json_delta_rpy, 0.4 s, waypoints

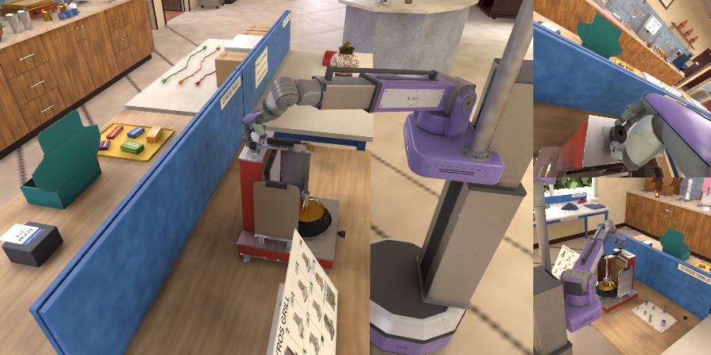R 661 326 418, 0 1 -100, 86 -51 0, 23, tips 14 28 121, 24 65 122, 7 65 123, -8 29 71, -16 30 62. Base. Camera 401 1303 1021, 18 -79 -59, -98 -21 -1

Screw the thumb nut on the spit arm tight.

{"arm": {"position": {"x": -0.1, "y": 0.4, "z": 0.7}, "rotation": {"roll": -0.7, "pitch": 0.1, "yaw": -44.7}, "grip": 0.08, "thumb": {"thumb_x": 3.0, "thumb_y": 20.0, "thumb_z": -7.0}, "index": {"index_x": -1.8, "index_y": -8.0, "index_z": -2.2}, "middle": {"middle_x": -0.7, "middle_y": -12.5, "middle_z": -4.9}, "ring": {"ring_x": 0.0, "ring_y": -1.3, "ring_z": -5.1}, "little": {"little_x": -0.3, "little_y": 0.8, "little_z": -3.8}}, "base": {"forward": 0.1, "left": 0.1, "turn_left": 0.0}}
